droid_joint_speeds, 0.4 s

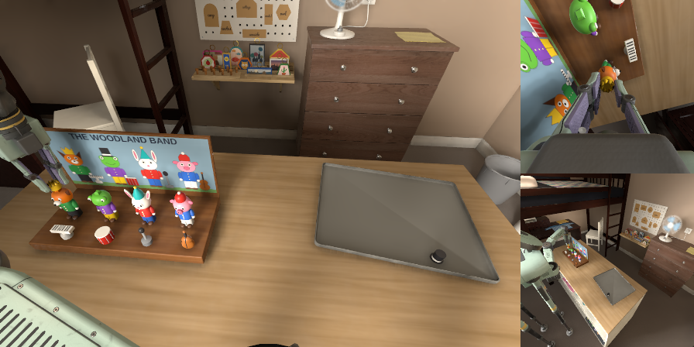R joints -79 103 87 50 82 101 -41, 620 534 947, 0 0 -100, -93 36 0, 23. Torso joints 614. Base. Head 5 42. Camera 239 7 1351, 74 6 -67, 9 -100 0

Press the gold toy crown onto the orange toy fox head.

[-0.01, -0.02, 0.01, 0.02, 0.00, -0.02, -0.18, 0.85, 0.000, 0.000, 0.000, 0.000, 0.00, 0.00]
